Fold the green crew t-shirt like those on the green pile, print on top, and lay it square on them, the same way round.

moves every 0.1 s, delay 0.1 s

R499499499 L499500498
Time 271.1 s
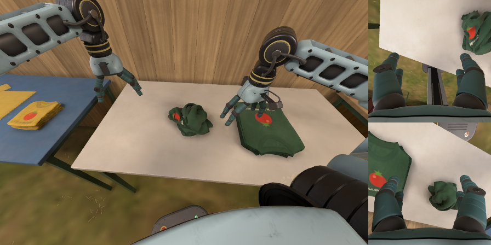C551 R552579329500600500405500470112t519434631i519566631m481566631r481434631e614540287 L442567345500600500595500530112t519566631i519434631m481434631r481566631e412524275 E482550

B502503495
B507511483
B514521466
R497499499 B521531450
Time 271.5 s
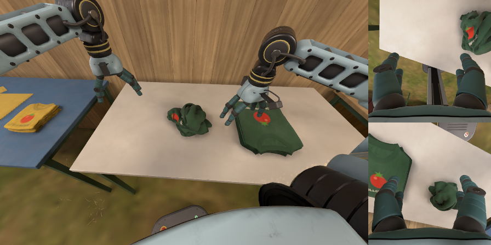C550 R551579329500600500405500470112t519434631i519566631m481566631r481434631e613540289 L442567345499600500595501530112t519566631i519434631m481434631r481566631e411524274 E482550

B527538437
B531542430
L500499499 B532543427
B530542430
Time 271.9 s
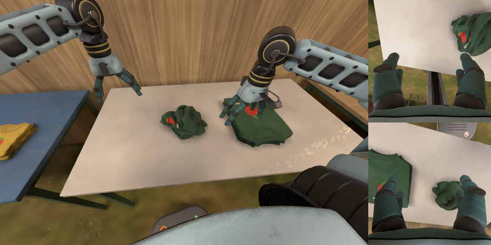C551 R552579329500600500405500470112t519434631i519566631m481566631r481434631e615539290 L442567345500600500595500530112t519566631i519434631m481434631r481566631e413524273 E482550

B527538437
B522531449
B515522463
B507511481
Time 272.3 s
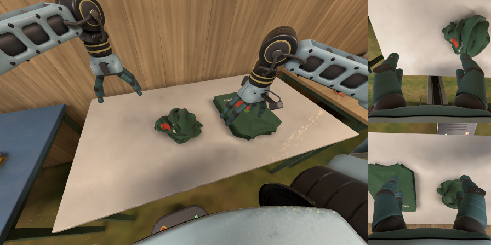C551 R552579329500600500405500470112t519434631i519566631m481566631r481434631e616540288 L442567345500600500595500530112t519566631i519434631m481434631r481566631e413524274 E482550

hold
hold
hold
hold
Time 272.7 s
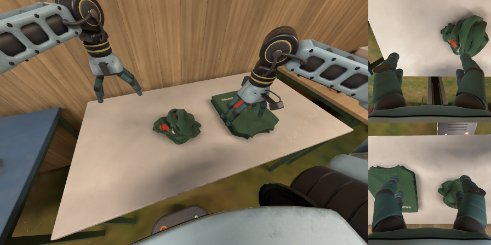C551 R552579329500600500405500470112t519434631i519566631m481566631r481434631e614540287 L442566345500600500595500530112t519566631i519434631m481434631r481566631e411523275 E482550

R497500500
hold
hold
hold
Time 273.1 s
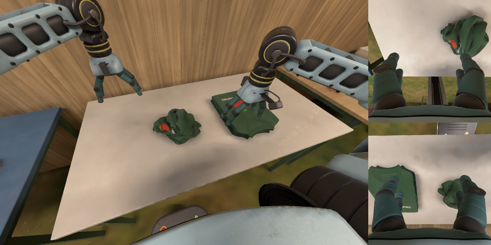C551 R552579329500600500405500470112t519434631i519566631m481566631r481434631e615540287 L442567345500600500595500530112t519566631i519434631m481434631r481566631e412524275 E482550

hold
hold
L499500499
hold
E504500
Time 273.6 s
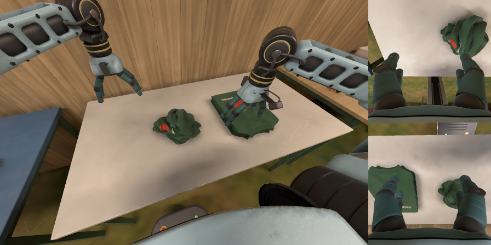C551 R552579329500600500405500470112t519434631i519566631m481566631r481434631e614540287 L442567345500600500595500530112t519566631i519434631m481434631r481566631e412524275 E482550

E522502
E548505
L499499498 E568507
E568507
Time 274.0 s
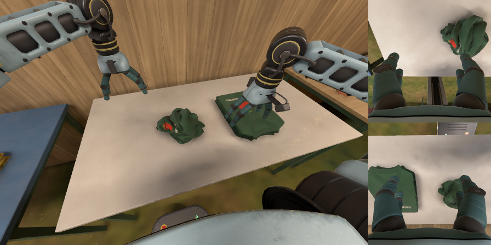C551 R558579325500600500403500476112t519434631i519566631m481566631r481434631e618540280 L450567349500600500597500524112t519566631i519434631m481434631r481566631e415524282 E486551

E547505
hold
hold
hold
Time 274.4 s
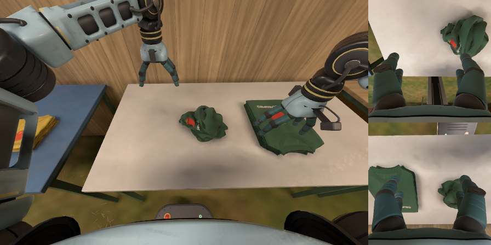C552 R578579310500600500400500499112t519434631i519566631m481566631r481434631e625539252 L477566358500600500600500501112t519566631i519434631m481434631r481566631e428523300 E499552

hold
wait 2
B501500500
B509500500
B522501500
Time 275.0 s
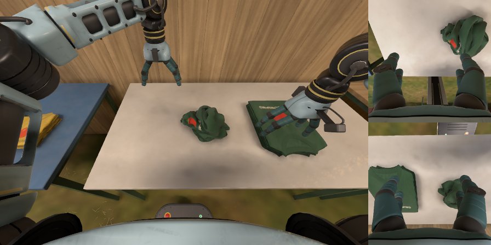C552 R578579309500600500400500500112t519434631i519566631m481566631r481434631e625539251 L479566358500600500600500500112t519566631i519434631m481434631r481566631e429523301 E500552

B534501500
B540501500
B539501500
B531501500
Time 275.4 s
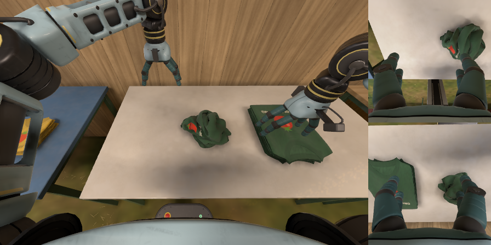C552 R579579310500600500400500500112t519434631i519566631m481566631r481434631e625539251 L479566358500600500600500500112t519566631i519434631m481434631r481566631e429523301 E500552

B517501500
hold
hold
hold
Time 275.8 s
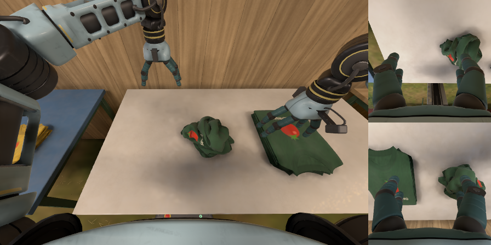C553 R578579308500600499400500500112t519434631i519566631m481566631r481434631e625540248 L479566357500600500600500500112t519566631i519434631m481434631r481566631e428523299 E500552

hold
hold
hold
hold
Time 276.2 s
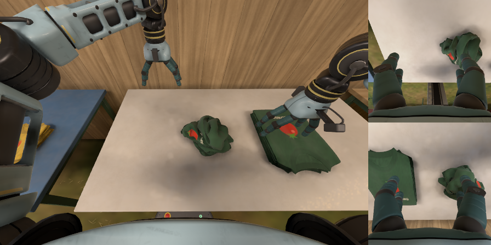C552 R578579309500600500400500500112t519434631i519566631m481566631r481434631e625539251 L479566358500600500600500500112t519566631i519434631m481434631r481566631e429523301 E500552

hold
L506513497500494500500t500492500i500508500m500508500r500492500
L514527498500487500500t500488500i500512500m500512500r500488500
L520539499500482500500t500488500i500512500m500512500r500488500
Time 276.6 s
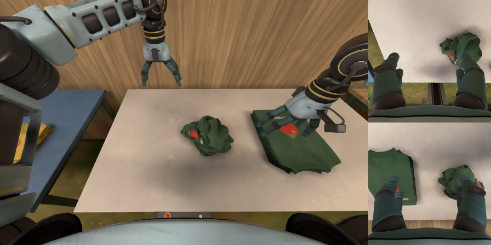C552 R578579309500600500400500500112t519434631i519566631m481566631r481434631e625539251 L479567358500600500600500501112t519564631i519435631m481435631r481565631e429523301 E500552

L522541498501480500500t500489500i500511500m500511500r500489500
L522541497501480500500t500489500i500511500m500511500r500489500
L522540497501480499500t500496500i500502500m500502500r500498500
L522541497500480499500t500492500i500514500m500514500r500486500
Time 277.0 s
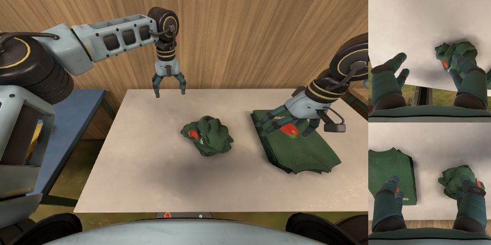C552 R578579309500600500400500500112t519434631i519566631m481566631r481434631e625539250 L486580357499600500597501523083t519549631i519450631m481450631r481550631e432528303 E500552

L522541497500480499500t500496500i500504500m500504500r500496500
L521541498500480500500
L521541498501480500500t500493499i500509499m500509499r500491499
L522541498501481500500t500500499i500500499m500500499r500500499
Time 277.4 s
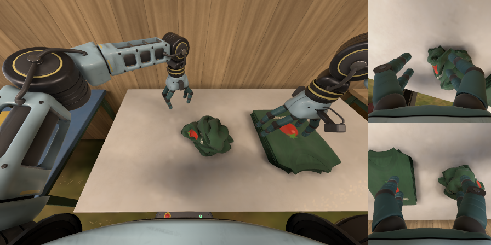C552 R578579309500600500400500500112t519434631i519566631m481566631r481434631e625539251 L494594357500600499589501545070t519543631i519457632m481457632r481543632e438534305 E500552

L521538497501482499500t500502500r500501500
L514527497501487499500t500504500i500496500m500496500
L507514498r500502500
hold
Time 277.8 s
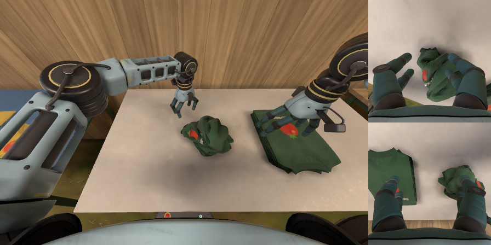C552 R578579309500600500400500500112t519434631i519566631m481566631r481434631e625539251 L501607356500600500578500563069t519543631i519458631m481458631r481542631e444540306 E500552

hold
L498499499500500500500
hold
L499499499
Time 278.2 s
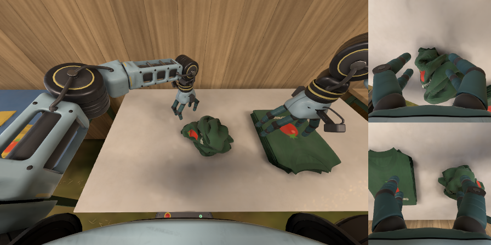C552 R578579309500600500400500500112t519434631i519566631m481566631r481434631e625539251 L502608357500600500577500564070t519543631i519457631m481457631r481543631e444541306 E500552

hold
L499506498t500505500i500495500m500495500r500505500
L500517497500499500500
L500529497500498500500
L501534497
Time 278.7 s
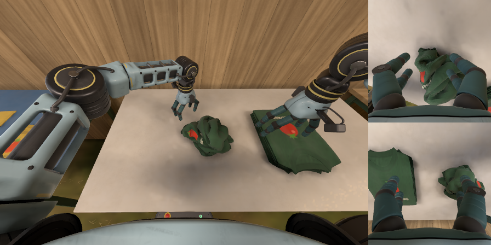C552 R578579309500600500400500500112t519434631i519566631m481566631r481434631e625539251 L502610356500600500576500564077t519547631i519454631m481454631r481546631e444542306 E500552

L500537496500498500500
L500537496
L500536496
L501536497
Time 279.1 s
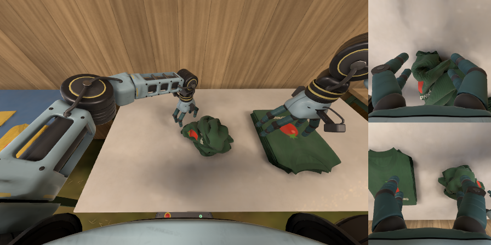C552 R578579309500600500400500500112t519434631i519566631m481566631r481434631e625539251 L502622355499600500575501566080t519548631i519452631m481452631r481547631e446548307 E500552

L501530497501499500500
L500519498
hold
L499501499
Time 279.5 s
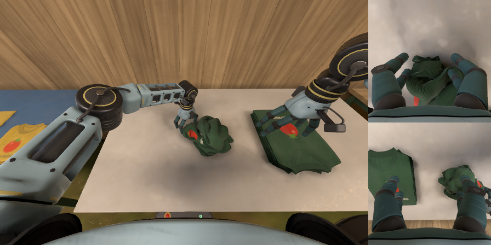C552 R578579309500600500400500500112t519434631i519566631m481566631r481434631e625539251 L503633355499600500574501567080t519548631i519452631m481452631r481547631e448554306 E500552

hold
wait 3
L498498498
hold
hold
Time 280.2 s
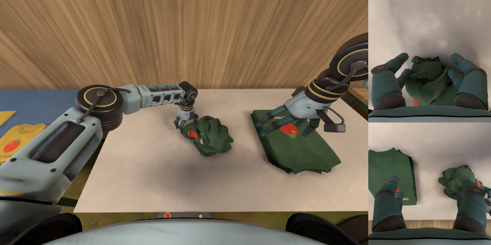C552 R578579309500600500400500500112t519434631i519566631m481566631r481434631e625539251 L503633355499600500574500567080t519548631i519452631m481452631r481548631e448554306 E500552

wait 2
L499501498
L499503498
L499505499
L499506499
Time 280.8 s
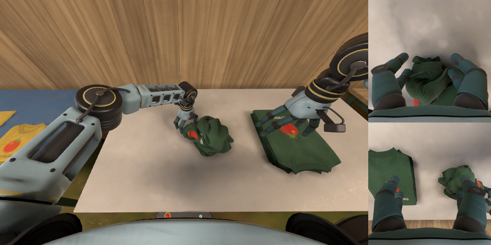C552 R578579309500600500400500500112t519434631i519566631m481566631r481434631e625539251 L502634355499600500574500567080t519548631i519452631m481452631r481548631e448554306 E500552

L499507499500500499500
L499507499
L499507499
L499507499
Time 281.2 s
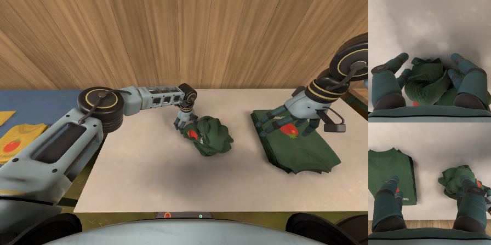C552 R578579309500600500400500500112t519434631i519566631m481566631r481434631e625539251 L502636355500600500574500567080t519548631i519452631m481452631r481548631e448555306 E500552

L499507499
L499507499
L499506499
L500506499
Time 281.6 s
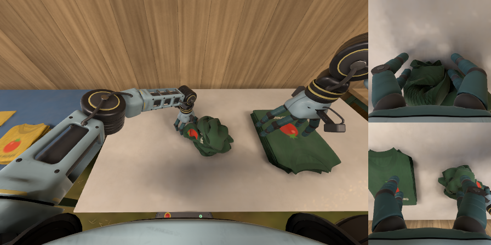C552 R578579309500600500400500500112t519434631i519566631m481566631r481434631e625539251 L502639355500600500574500567080t519548631i519452631m481452631r481548631e449557306 E500552

L500505499
hold
hold
L498500499499500500500r500501500
